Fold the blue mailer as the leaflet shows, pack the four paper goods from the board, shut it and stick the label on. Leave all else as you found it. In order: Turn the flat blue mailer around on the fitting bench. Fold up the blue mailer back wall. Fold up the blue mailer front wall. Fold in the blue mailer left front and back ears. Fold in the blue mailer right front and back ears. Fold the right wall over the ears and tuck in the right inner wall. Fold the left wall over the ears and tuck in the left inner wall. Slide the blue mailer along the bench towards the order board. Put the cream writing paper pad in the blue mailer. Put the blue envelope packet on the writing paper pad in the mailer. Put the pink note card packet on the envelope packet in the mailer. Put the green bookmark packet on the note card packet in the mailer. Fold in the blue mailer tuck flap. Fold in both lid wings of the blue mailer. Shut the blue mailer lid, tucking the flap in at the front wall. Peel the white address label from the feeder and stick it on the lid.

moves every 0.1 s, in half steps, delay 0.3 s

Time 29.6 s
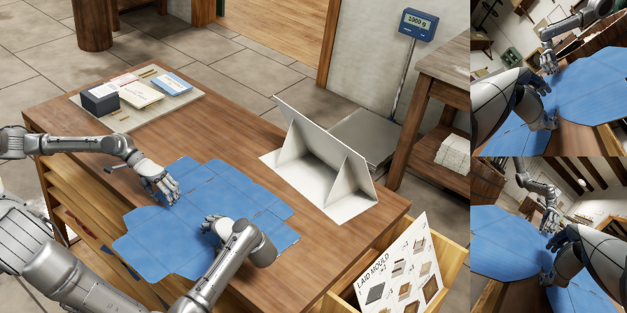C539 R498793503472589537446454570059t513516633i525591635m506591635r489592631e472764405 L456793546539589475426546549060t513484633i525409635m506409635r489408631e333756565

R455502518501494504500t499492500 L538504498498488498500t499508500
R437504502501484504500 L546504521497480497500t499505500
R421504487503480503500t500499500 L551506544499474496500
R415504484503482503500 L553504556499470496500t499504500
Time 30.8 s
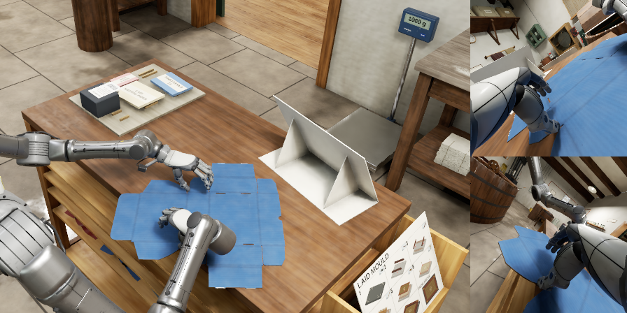C539 R465792509468589533438454563066t512509634i525591635m506591635r489592631e462773402 L485792564544589490413546519067t512492634i525409635m506409635r489408631e354756558

R439498567e476516559 L559506499500492498500t500501500
R445498567e477512562 L552506493500494498500
R458498559e483506555 L539504489502496498500
R468498542t500501499e489502541 L527502492502496498500
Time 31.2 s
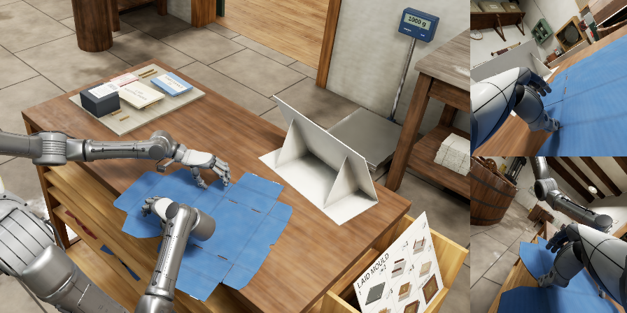C539 R451792521467588533438453563063t512511635i525591635m506591635r489592631e457776409 L499792567546589493412546513065t512489634i525409635m506409635r489408631e368752554

R473494518t500500499 L519500504499496496500t500501500
R471490498 L518494517499494496500
R471472488t500499500 L517474523500494498500
R470456486t500499500 L513454524502494498500
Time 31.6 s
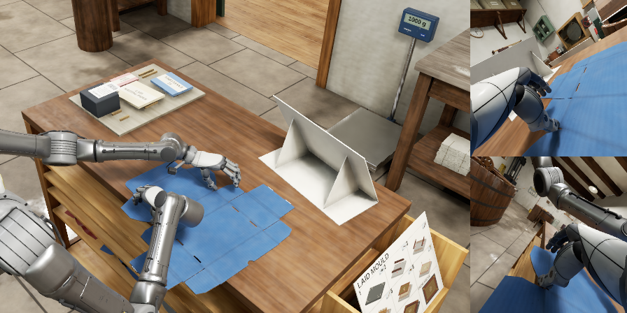C539 R443792532467588533438453563063t512512634i525591635m506591635r489592631e454778420 L507792566545589494412546511065t512490634i525409635m506409635r489408631e378748550

R479450490 L505444515t500500499
R489456496 L497452505t500499500
R498472500 L498468498t500499500
R498488500 L498488498
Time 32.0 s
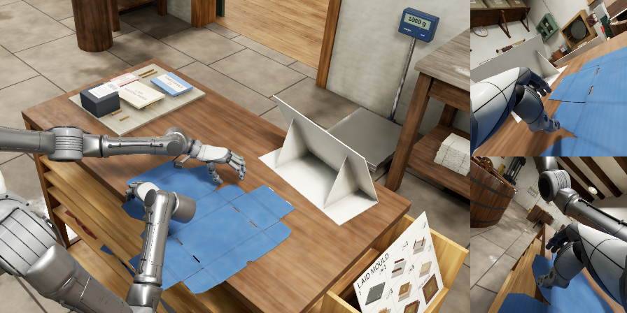C539 R437786530467588534438453563063t512511634i525591635m506591635r489592631e452779419 L511787571546588496412547507065t512490634i525409635m506409635r489408631e382743550

hold
hold
R498500498
hold
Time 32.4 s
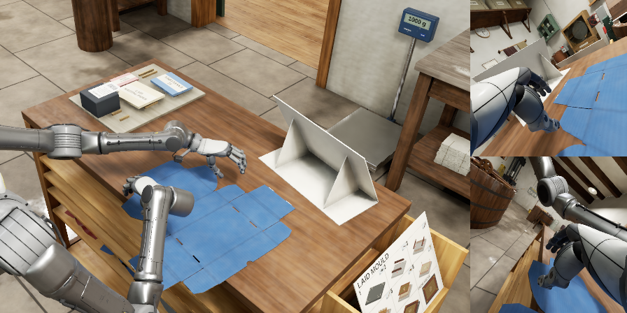C539 R437781530467588534438453563064t512511634i525591635m506591635r489592631e454778420 L511782572547588496412547507064t512489634i525409635m506409635r489408631e381742551

L495496497
R500500500
L495496497
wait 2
R523498495500502500500 L470496503500504500500
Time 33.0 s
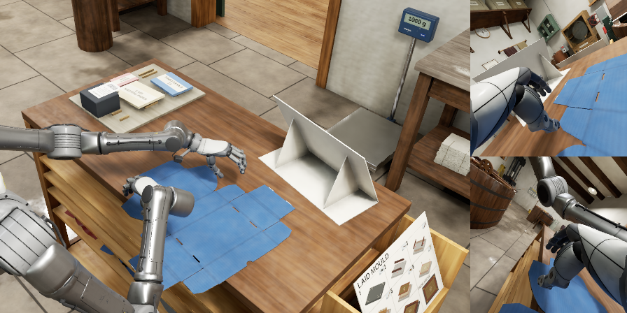C539 R437781530467588534438453563064t512511634i525591635m506591635r489592631e454778420 L511782571547588496412547507064t512489634i525409635m506409635r489408631e381742551

R555496488500506500500 L440494507500506500500
R592494482500512500500e530484485 L407494514498512500500
R614492479500516500500e535480484 L385492515498516500500
R630492477500518498500e541474483 L371492518498518500500
